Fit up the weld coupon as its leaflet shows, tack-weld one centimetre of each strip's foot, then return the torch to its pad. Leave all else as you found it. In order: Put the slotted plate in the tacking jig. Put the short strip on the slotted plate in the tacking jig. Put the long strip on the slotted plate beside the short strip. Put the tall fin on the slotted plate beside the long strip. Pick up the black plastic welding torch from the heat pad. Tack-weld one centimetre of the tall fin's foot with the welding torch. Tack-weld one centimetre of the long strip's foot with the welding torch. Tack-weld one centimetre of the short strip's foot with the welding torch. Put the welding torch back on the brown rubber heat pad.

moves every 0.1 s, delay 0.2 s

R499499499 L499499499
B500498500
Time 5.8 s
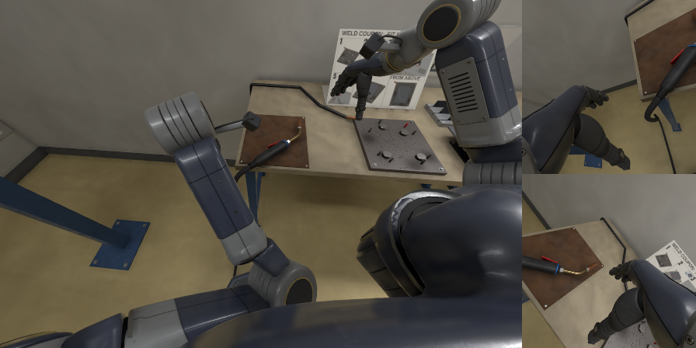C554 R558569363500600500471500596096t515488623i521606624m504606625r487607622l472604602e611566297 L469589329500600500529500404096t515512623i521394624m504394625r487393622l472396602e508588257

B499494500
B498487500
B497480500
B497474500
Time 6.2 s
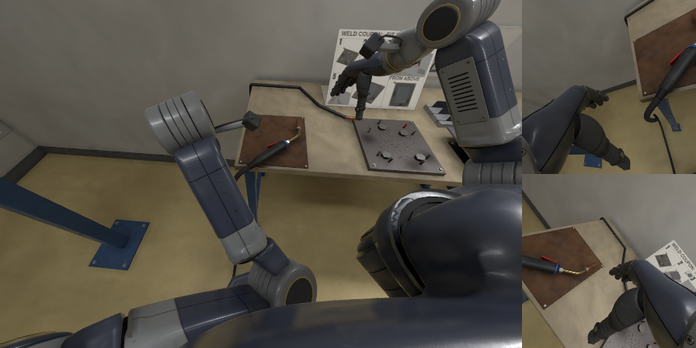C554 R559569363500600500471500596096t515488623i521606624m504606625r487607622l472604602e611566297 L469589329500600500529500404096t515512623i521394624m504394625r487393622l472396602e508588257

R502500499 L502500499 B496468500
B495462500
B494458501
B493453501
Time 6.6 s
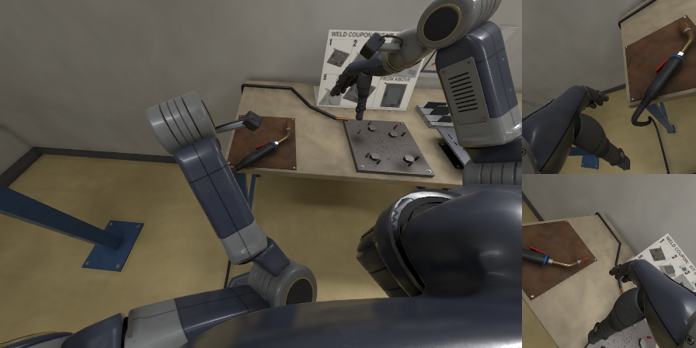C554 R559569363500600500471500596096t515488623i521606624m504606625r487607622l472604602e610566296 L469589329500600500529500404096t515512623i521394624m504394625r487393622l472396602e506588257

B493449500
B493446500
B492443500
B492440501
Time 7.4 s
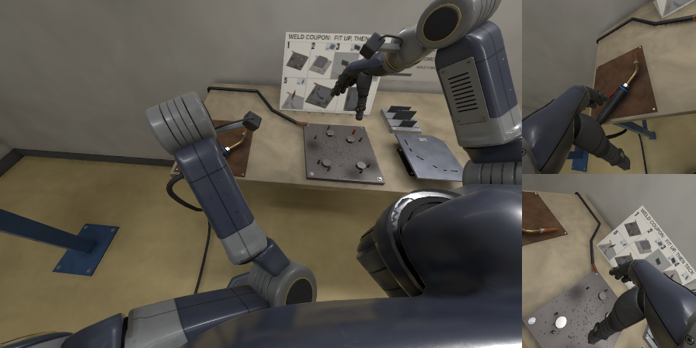C554 R558569363500600500471500596096t515488623i521606624m504606625r487607622l472604602e608566296 L469589329500600500529500404096t515512623i521394624m504394625r487393622l472396602e504588257

B491440500
B492441500
B492444501
B493447501
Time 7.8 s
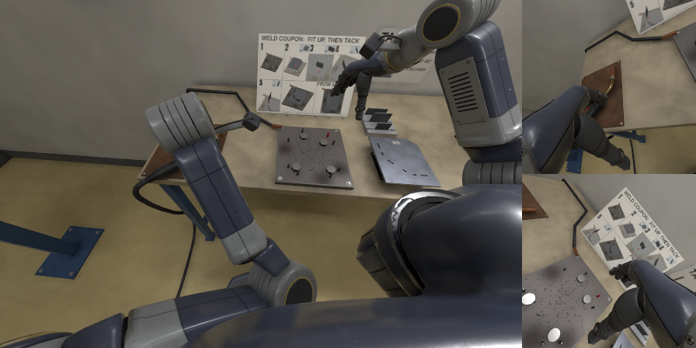C555 R558569363500600500471500596096t515488623i521606624m504606625r487607622l472604602e607566296 L468589329500600500529500404096t515512623i521394624m504394625r487393622l472396602e504588257

B493451500
B494455500
B495460500
B495465500
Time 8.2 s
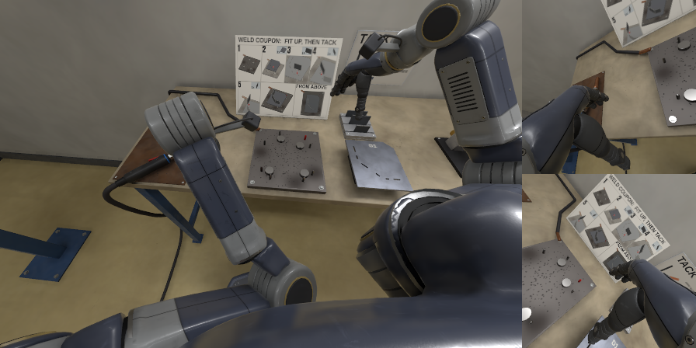C555 R558569363500600500471500596096t515488623i521606624m504606625r487607622l472604602e608566296 L468589329500600500529500404096t515512623i521394624m504394625r487393622l472396602e505588257

B496471500
B497477501
B498483501
B499490500
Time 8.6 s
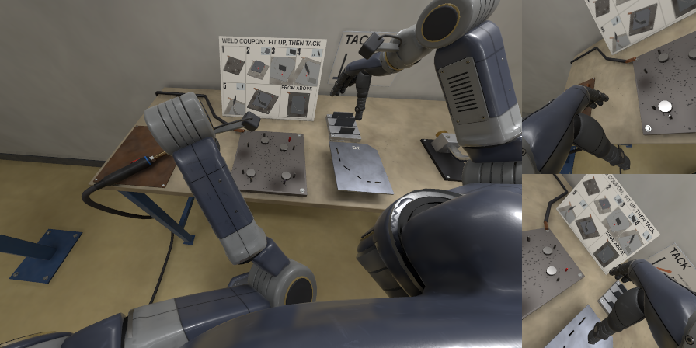C554 R558569363500600500471500596096t515488623i521606624m504606625r487607622l472604602e609566297 L468589329500600500529500404096t515512623i521394624m504394625r487393622l472396602e506588257

B500496499
B500496491
B501492476
B502486460
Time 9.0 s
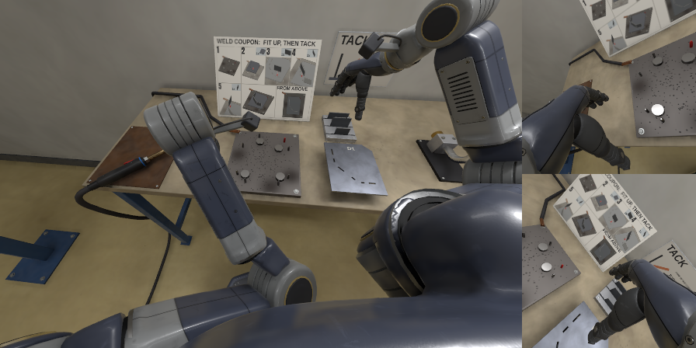C554 R558569363500600500471500596096t515488623i521606624m504606625r487607622l472604602e610565297 L468589329500600500529500404096t515512623i521394624m504394625r487393622l472396602e507588257

B503481448
B503477439
B503475434
B502476434
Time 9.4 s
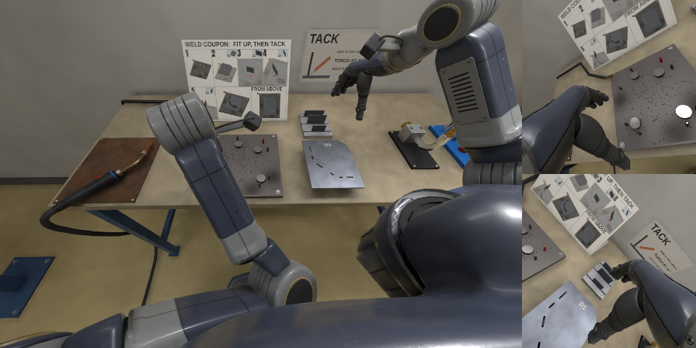C554 R559569363500600500471500596096t515488623i521606624m504606625r487607622l472604602e609566299 L469589329500600500529500404096t515512623i521394624m504394625r487393622l472396602e506588257

B502478439
B502481448
B502486460
B501492476
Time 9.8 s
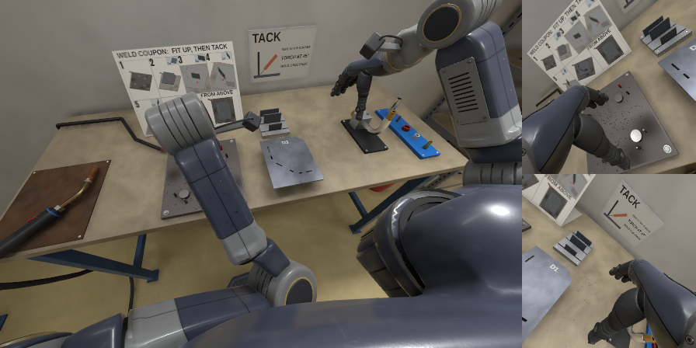C554 R558569363499600500471500596096t515488623i521606624m504606625r487607622l472604602e608566298 L468589329500600500529500404096t515512623i521394624m504394625r487393622l472396602e506588257

B501497491
hold
hold
hold
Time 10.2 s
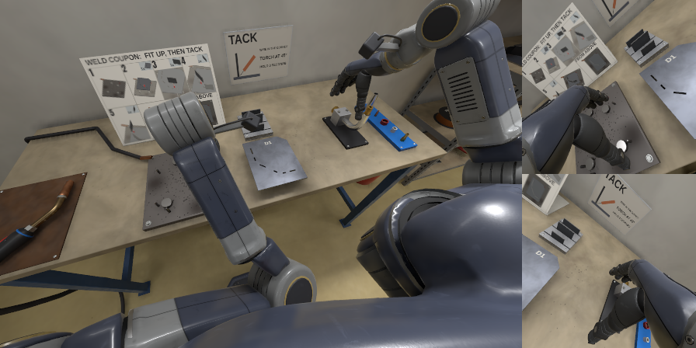C554 R558569363500600500471500596096t515488623i521606624m504606625r487607622l472604602e610566297 L468589329500600500529500404096t515512623i521394624m504394625r487393622l472396602e507588257

hold
Lt504491501i500499499m500510500r500506501l500507504
Lt503486502i501506502m500515501r499515503l498511505
Lt502485502i501508503m499515501r498515503l496513506
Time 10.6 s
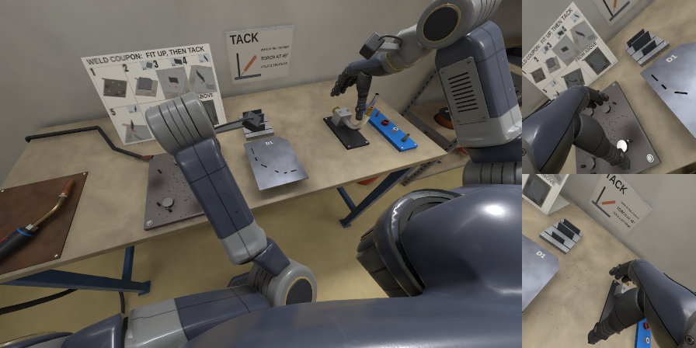C554 R558569363500600500471500596096t515488623i521606624m504606625r487607622l472604602e611566297 L469589329500600500529500404096t515512623i521394624m504394625r487393622l472396602e508588257

Lt501483500i500511503m499515500r496515502l497513505
Li500503501m500515499r498515500l498514504
R499499498 Lt501492499i500496499m501514498r499515500l498514503
Li500493499m501514497r501515499l499514502
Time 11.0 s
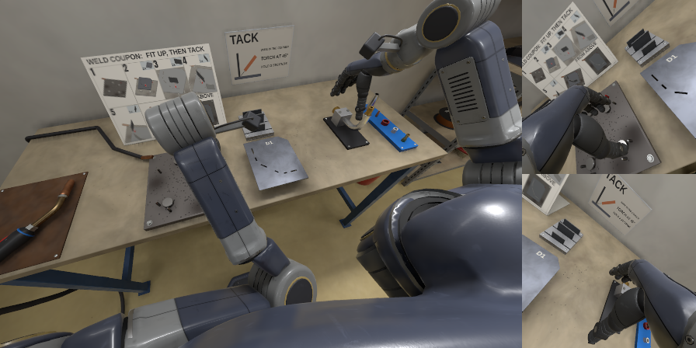C554 R558569363500600500471500596096t515488623i521606624m504606625r487607622l472604602e611566297 L469589329500600500529500404067t518492625i522406628m503414626r484411625l468412610e508588257

Lm501514496r502514498l501513501
R499499499 Li500501500m500513495r502514497l504512500
Li500505501m500513495r502514496l505512499
Li500506501m500512494r502513495l505512498
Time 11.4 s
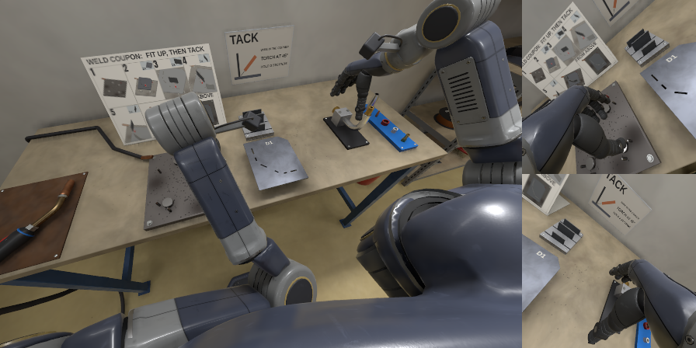C554 R558569363500600500471500596096t515488623i521606624m504606625r487607622l472604602e611566297 L469589329500600500529500404056t519487624i522400626m504432622r486431623l468429612e508588257

Lm501512493r502513495l505512498
Li500504500m501511492r502512494l505511497
Li500504500m500511492r501512493l505511496
L498499498i500504500m500510491r501511492l504511495
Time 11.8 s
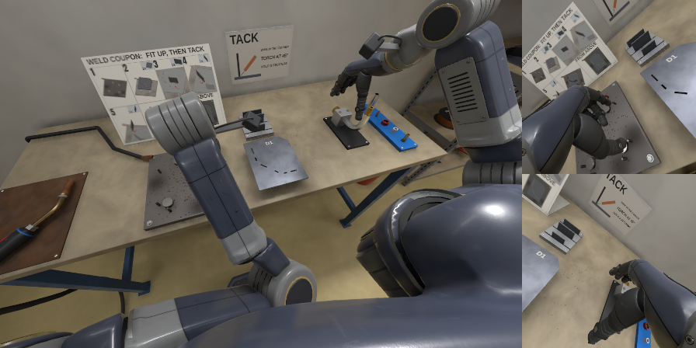C554 R558569363500600500471500596096t515488623i521606624m504606625r487607622l472604602e611566297 L469589329500600500529500404045t519487624i522407627m505447614r488447617l474445610e508588257

L498499497i500505500m500509491r501511492l504511495
Lm500508490r502510491l504510494
Li499504499m501508490r502509491l504507495
Li500503499m500507490r501509490
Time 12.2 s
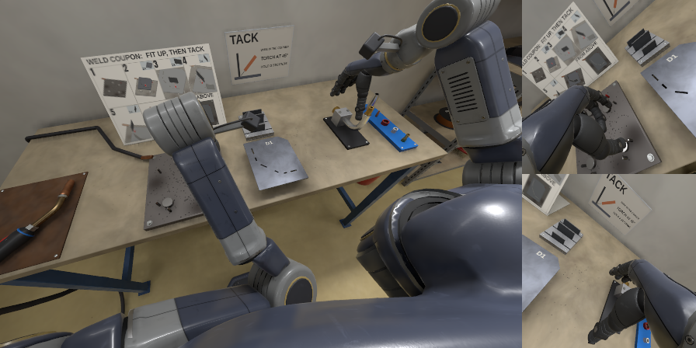C554 R558569363500600500471500596096t515488623i521606624m504606625r487607622l472604602e611566297 L468589329500600500529500404036t519487624i522412627m505460603r490462608l479459604e508588257

Li500504499m500506490r501508490l502503497
Rt504510502m500487501r500492501l500492504 Li500504499m500503492r501506491l502502497
Rt503514502i501494502m500485501r499485503l497488506 Lm500501493r500503493
Rt502515502m499486502r497485503l496487506 Lm500500495r500502494l503501497
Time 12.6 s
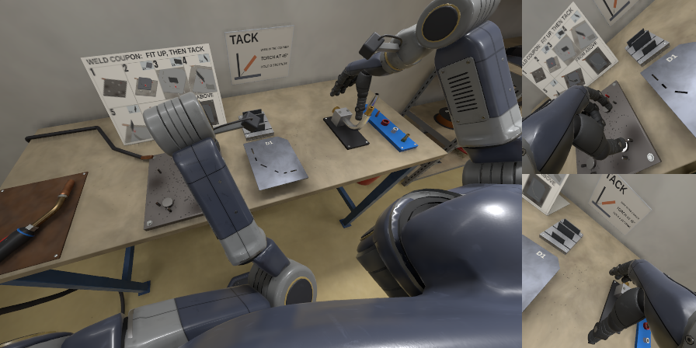C554 R558569363500600500471500596096t515488623i521606624m504606625r487607622l472604602e611566297 L468589329500600500529500404029t519487624i521417626m505469590r491472596l480465599e508588257

Rt501516499m499485499r496485501l497487505 Lm500499495r500501495l503500497
Rt501512499m500485498r498485500l498486504 Lm500499495r500501495l503500497
Rm501485498r500485500l499486503 Lm500499496r500500495l503501497
Rm501486497r502485498l500486502 Lm500498496r500500495l503501496
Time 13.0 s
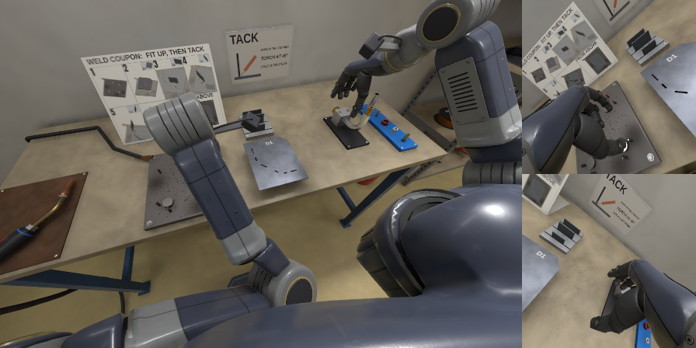C554 R558569363500600500471500596070t518508625i522600626m503586626r484587624l468588610e611566297 L468589329500600500529500404029t519487624i521419625m505468583r492474589l481468595e508588257

Rm501486496r502486498l502487501 Lm500498496r500500495
Rm500487495r502486497l503487500 Lr500500495l502501497
Rm500487494r502486496l504488499 Lm500499498r500499496l502501496
Rm500488494r502487495l505488498 Lr500499496
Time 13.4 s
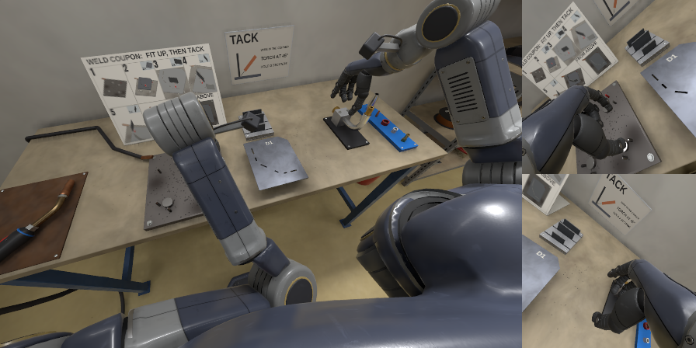C554 R558569363500600500471500596056t519513624i522600626m504567622r486569623l468570613e611566297 L468589329500600500529500404030t519487624i521419625m505466577r492474583l481469591e508588257

Rm501488493r502487494l505489497 Lr500499496l503500496
Rm501489492r501488494l505489497 Lr500499496l503500496
Rm500490492r501488493l505489496 Lr500499496l503500496
Rm500490491r501489492l504489495 Lr499498496l502500496
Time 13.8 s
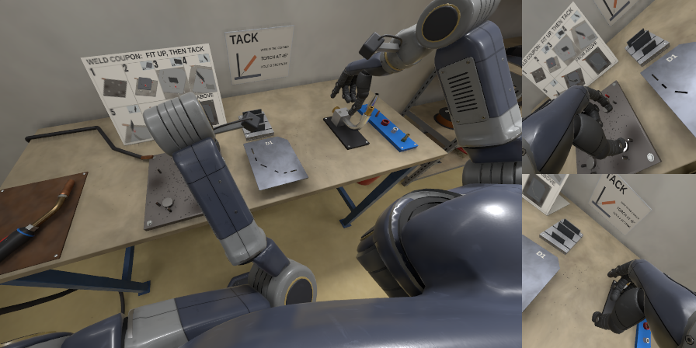C554 R558569363500600500471500596048t519513624i522600626m505552614r488552616l474555610e611566297 L468589329500600500529500404030t519487624i521419625m505466576r492473577l482471587e508588257

R499498497m500491491r502489492l504489495 Lr499498497l502500496
Rm500492490r501490491l504491494 Lr499498497l502500496
Rm501492490r501491491l503493495 Lr500498497l502500496
Rm500493490r501491490 Lr500498497l502500496
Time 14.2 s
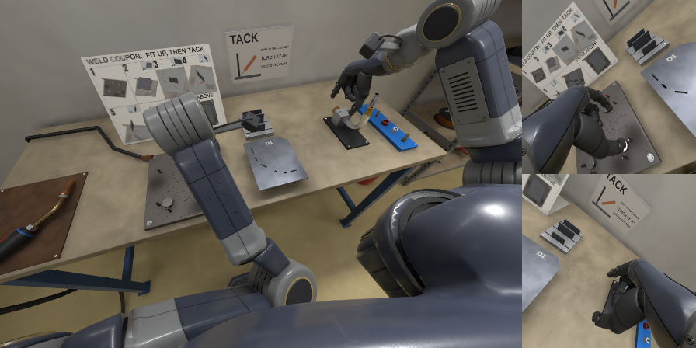C554 R558569363500600500471500596042t519513624i522600626m505539603r490537607l479541604e611566297 L468589329500600500529500404030t519487624i521419625m505466576r491471572l482471582e508588257

Rm501494490r501492490l502497497 Lr500498497l502500496
Rm500497492r501495492l502498497 Ll502500496
R498503499500500501500m500499494r501497493l502499497 Ll502500496
R497511499499500504500m500501495r501498494l503500497 Ll501500496
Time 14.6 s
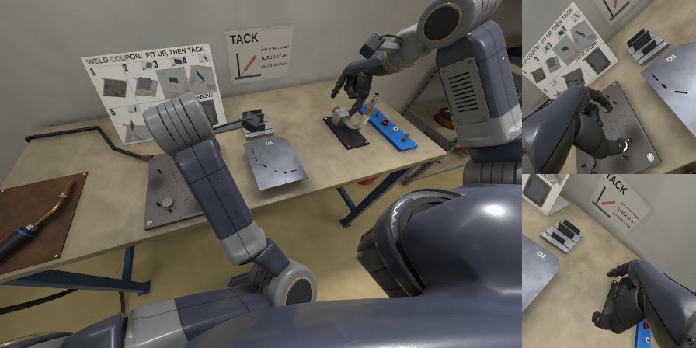C554 R558569363500600500471500596038t519513624i522600626m506531590r491527596l480534599e611566297 L468589329500600500529500404030t519487624i521419625m505466576r491468568l482471577e508588257

R495522498497500508500m500501496r500499495l503500497e501519491 Ll501499496
R493531497496501511500m500501496r500499495l503500497e501527486 Ll501499496
R489538495495501514500m500501496r500500495l503500497e498534484 Ll501499496
R483541494494501517500m500502496r500500495l503499496e495539483 Ll501499496
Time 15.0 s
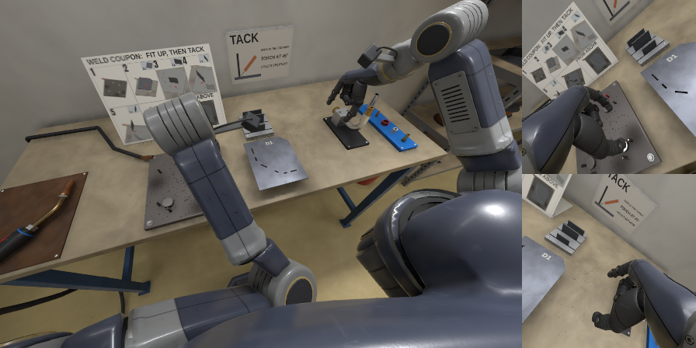C554 R556576363491600497471501596038t519513624i522600626m506531583r492526589l481531594e611570295 L468589329500600500529500404030t519487624i521419625m505466576r491468567l482471573e508588257

R479539492495502519500m500502496r500500495l503499496e493541479 Ll501499496
R477534490495502520500m500502496r500500495l503499496e490539478 Ll501499496
R476528490496502518500r500501496l503500496e488535480 Ll501498497
R477521491497502515500r500501496l502500496e488529483 Ll501498497
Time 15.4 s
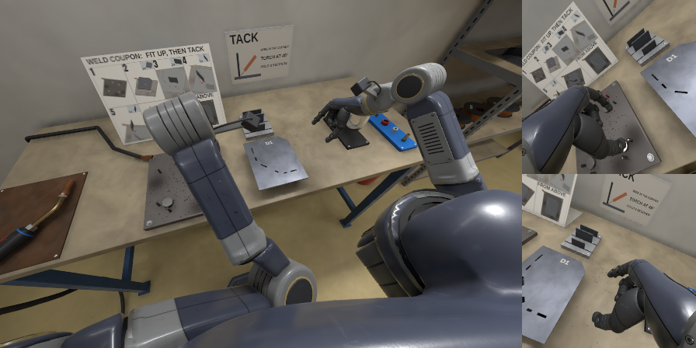C554 R548593360465593489473501596039t519513624i522600626m506533578r492526583l482530589e609587287 L468589329500600500529500404030t519487624i521419625m505466576r491468567l481470568e508588257

R482513493498502512500r500501496l502500496e490521487 Ll501498497
R489507495499501508500r499501496l502500496 Lr499500500l501498497
Rr499501496l502500496 Ll500498497
R499500499r499502496l502500496 Ll500498497
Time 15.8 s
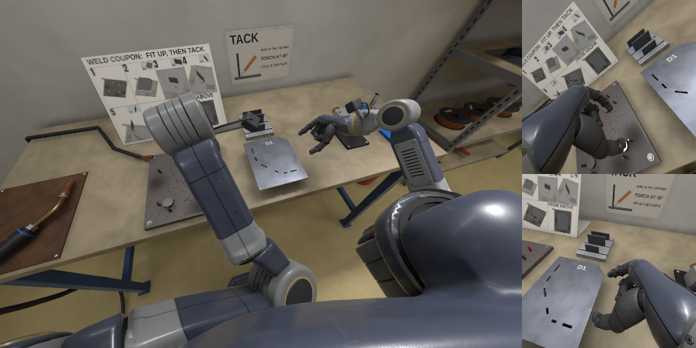C554 R538601357446583486475500597039t519513624i522600626m506534576r492527578l482529584e604599280 L468589329500600500529500404030t519487624i521419625m505466576r491467567l481468565e508588257

R499499499r500502496l502500496 Ll500499497
Rr500502497l502500496 Ll501499498
Rr500502497l502500496
Rr499502497l502500496 L499499499
Rr499502497l502500496 L499496501502499499500
Rr499502498l502501496 L498491504504499499500e497501506
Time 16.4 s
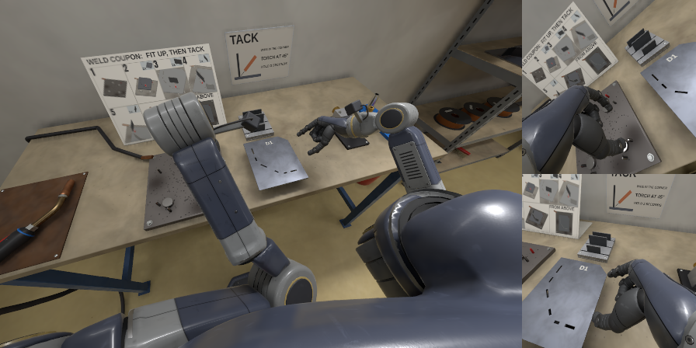C554 R538602357444582486475500597039t519513624i522600626m506534576r491530571l482529578e603601279 L468589329500600500529500404030t519487624i521419625m505466576r491467567l480466561e508588257

Rl502501496 L497486507506499499500e494503510
Rl501501496 L497482510508499498500e492503513
Rl501501496 L497478512510499498500e491504514
Rl501501496 L497474513512498498500e488505516
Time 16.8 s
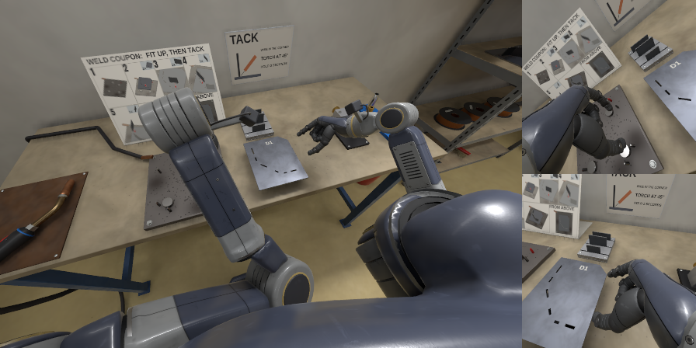C554 R538602357445582486475500597039t519513624i522600626m506534576r491533567l482529574e603601279 L468585331501600505530505405030t519487624i521419625m505466576r491467567l480466561e506589260

Rl501501496 L498469514513499497500e486505519
Rl501501496 L498466514514500498500e483505521
Rl501501496 L499464513515500498500e480506522
Rl501502496 L501463511516501499500e477507523
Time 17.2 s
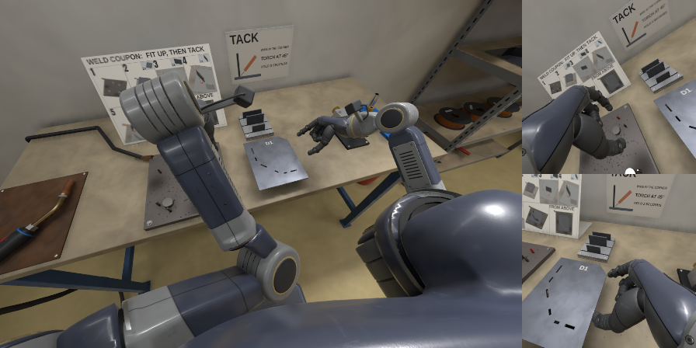C554 R538602357445582486475500597039t519513624i522600626m506534576r491533567l481530569e604601279 L467574338504597522533519408030t519487624i521419625m505466576r491467567l480466561e501590267

L503463510516502500500e474507523
Rl501502497 L506465508515503500500e471507523
Rl501502497 L510469506514505501500e468507522
Rl501502497 L513475504512506502500e465507521
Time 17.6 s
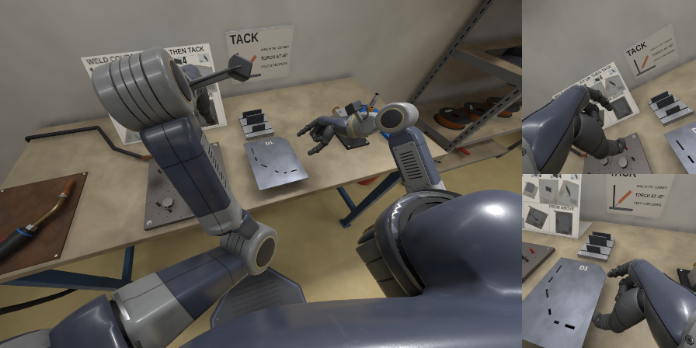C554 R538602356445582486475500597039t519513624i522600626m506534576r491533567l481532565e604601279 L468557345505590544532540414030t519487624i521419625m505466576r491467567l480466561e491593277

Rl501502497 L515481503510507503500e462507520
L517489502508507505500e460506517
L518497501505508505500e458506514
L519505501503508504500e456504512
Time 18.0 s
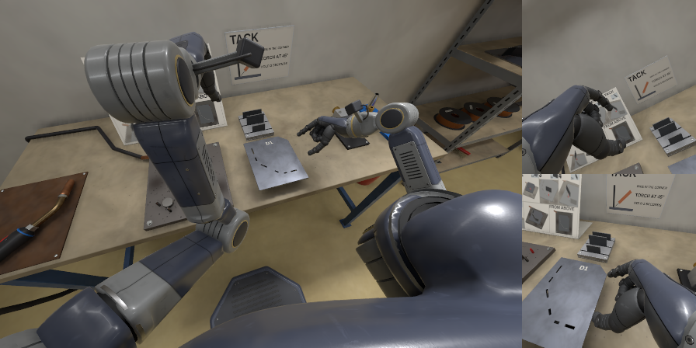C554 R538602356445582486475500597039t519513624i522600626m506534576r491533567l480534562e604601279 L474545348507581559523556421030t519487624i521419625m505466576r491467567l480466561e476595287

L519511501502508503500e455504510
L517515502500508501500e454502508
L515518503499508498500e453499505
L514521502498507495500e453497502
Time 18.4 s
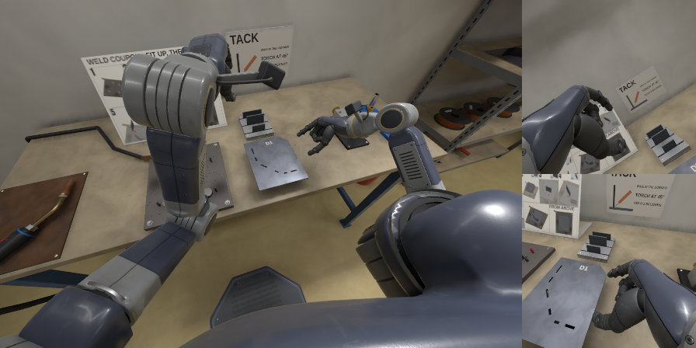C554 R538602356444582486475500597039t519513624i522600626m506534576r491533567l480534560e604601279 L483547349507578562510562422030t519487624i521419625m505466576r491467567l480466561e457597293

L512524501496506493500e453495500
L509527501494505490500e454493497
L506531500492504488500e455493494
L502534498490503488500e457493492
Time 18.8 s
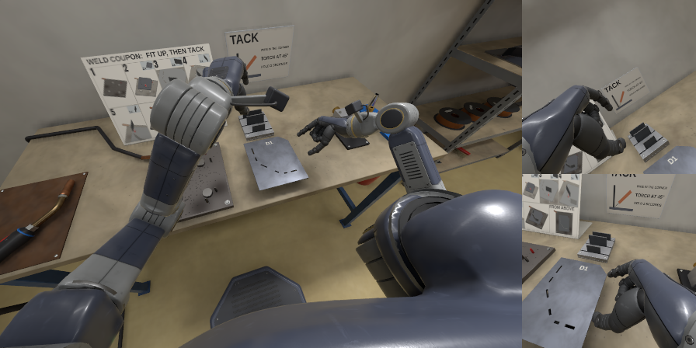C554 R538602356445582486475500597039t519513624i522600626m506534576r491533567l480534560e604601278 L490557351518579558505558419030t519487624i521419625m505466576r491467567l480466561e437596294

L499536497488501488500e460492490
L495538496486499487500e463493487
L492539494485497488500e466493486
L490537492485496489500e470493486
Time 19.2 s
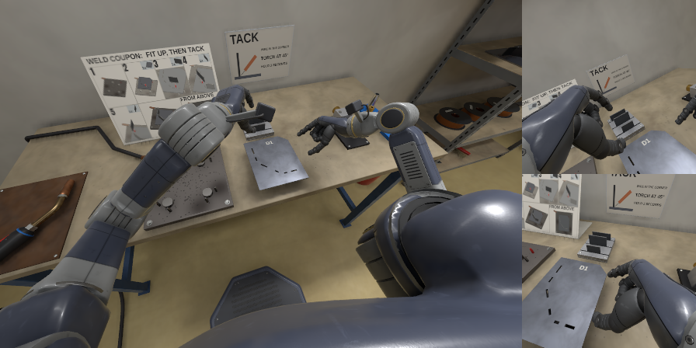C554 R538602356445582486475500597039t519513624i522600626m506534576r491533567l480534560e604601278 L492573350534583545511544411030t519487624i521419625m505466576r491467567l480466561e418593291

L489534491486495490500e473494486
L489531491487495491500e478494487
L489527492488495492500e482495488
L490522493490495493500e485496490
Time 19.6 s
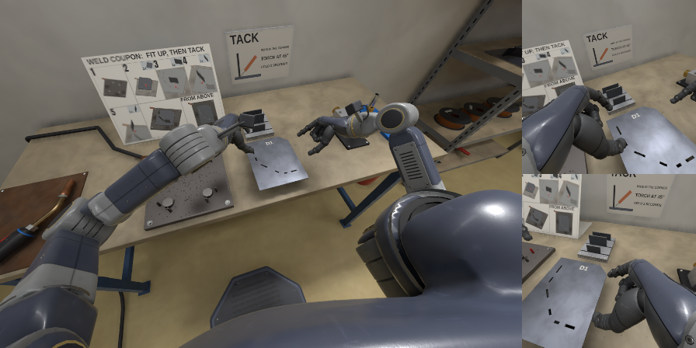C554 R538602356445582486475500597039t519513624i522600626m506534576r491533567l480534560e604601278 L489590347546584529523520405030t519487624i521419625m505466576r491467567l480466561e405590284

L492516494493496495500e490496493
L494511495495497497500e493497495
L496506496497499498500e497497497
hold
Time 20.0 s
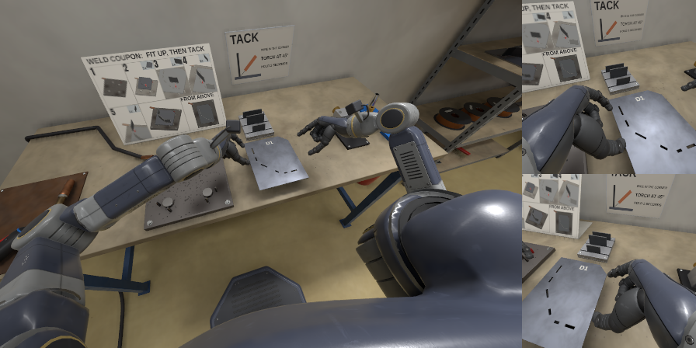C554 R538602356445582486475500597039t519513624i522600626m506534576r491533567l480534560e604601278 L485600344553582520531503405030t519487624i521419625m505466576r491467567l480466561e398588280

hold
hold
R499509499 L500509499
R499520498 L501520499
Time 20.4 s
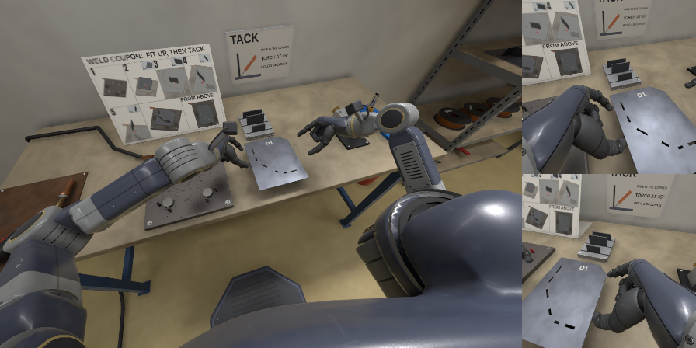C554 R538602356445582486475500597039t519513624i522600626m506534576r491533567l480534560e604601278 L484602343555582518532500405030t519487624i521419625m505466576r491467567l480466561e397588279

R499528498 L501528499
R498530497e490515487 L502530499500500501500e503514491
R494523496 L506523500e504509497
R491513496 L508513501e507505503
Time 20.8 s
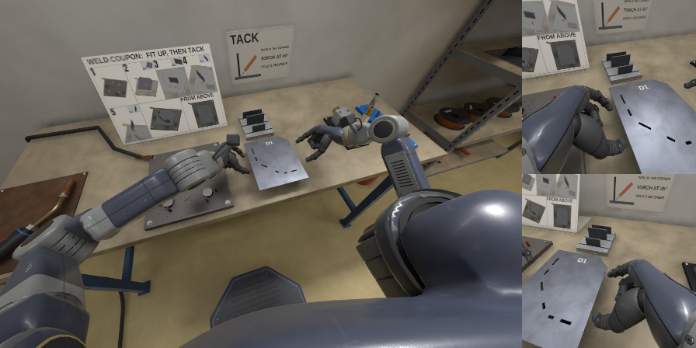C554 R538612356444582486475500597039t519513624i522600626m506534576r491533567l480534560e601606275 L485612343554582518532500405030t519487624i521419625m505466576r491467567l480466561e398593276

R491504497500500500500 L508505501
R492500497 L507500501
R493498496t502500500i500501499 L506498501
R492497496t504500501i500503499 L506497501t503499500
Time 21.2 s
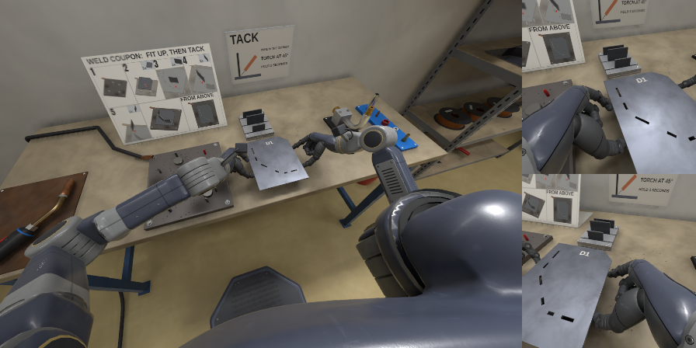C554 R535617355444582486476500597039t517513624i522600626m506534576r491533567l480534560e598609272 L488617344554582518532500405030t518488624i521420625m505466576r491467567l480466561e400595276

R491498496t508500501 L507497501t507499501i502500501
R491498496t510501501 L508497500t510498501i504499501
R491498496t510502500 L508497499t513498501i505499501
Rt510503499 Lt514497500
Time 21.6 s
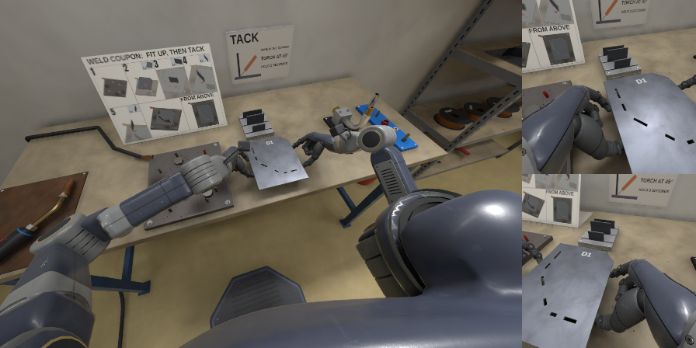C554 R534616355445582487476500597040t514513625i518601625m506534576r491533567l480534560e598610273 L489617345553583518533500406030t515488624i519420625m505466576r491467567l480466561e401595278

Lt514498499i505501500
hold
R491497495 L508495498
R491489495 L508487498
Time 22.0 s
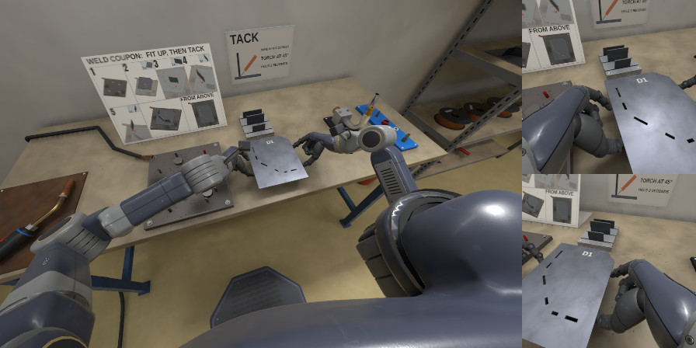C554 R534616355445583487477500597039t514515624i517602625m506534576r491533567l480534560e598609273 L489617345553583518533500406028t516485625i521418626m505466576r491467567l480466561e402595278

R488480495 L506478497
R475476492 L493475494e491489499
R461479488 L478478491e480491487
R449486486 L465486489e474496474
